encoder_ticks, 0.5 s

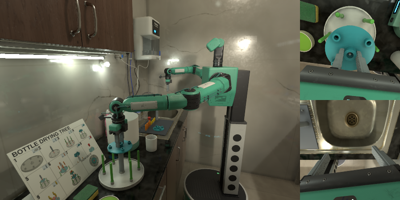R joints 125 79 -122 114 -83 89 -146, 477 -450 289, 0 0 -100, -1 -100 0, 110. L joints 79 56 -78 45 84 -88 -22, 671 661 188, 0 0 -100, -19 -98 0, 31. Torso joints 756. Base. Camera 382 1402 609, 16 -96 -23, -99 -16 -2
3466,2946,660,3350,1100,3061,391,110,2950,2681,1160,2559,3000,1050,1795,31,756,0,0,2048

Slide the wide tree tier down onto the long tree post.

3466,2946,660,3350,1100,3061,391,110,2945,2679,1151,2554,3008,1062,1793,1,756,0,0,2048
